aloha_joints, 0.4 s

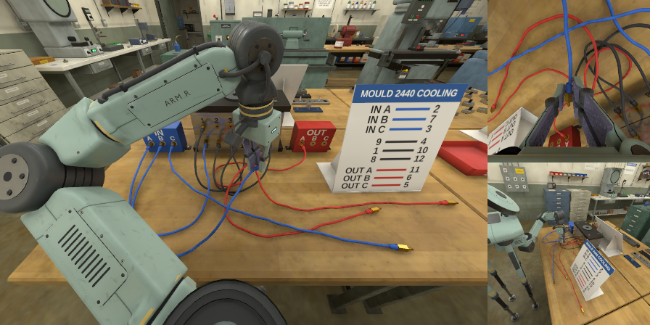R joints -46 109 51 120 -124 -104 -32, 533 -135 126, 7 -11 -99, 82 57 -1, 13. Torso joints 538. Base. Head -14 41. Camera 238 -21 405, 73 -19 -66, -25 -97 0
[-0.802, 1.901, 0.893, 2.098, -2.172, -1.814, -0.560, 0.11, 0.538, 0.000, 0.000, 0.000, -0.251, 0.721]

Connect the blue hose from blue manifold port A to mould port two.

[-0.882, 1.942, 0.970, 1.952, -2.095, -1.827, -0.614, 0.00, 0.538, 0.000, 0.000, 0.000, -0.252, 0.718]
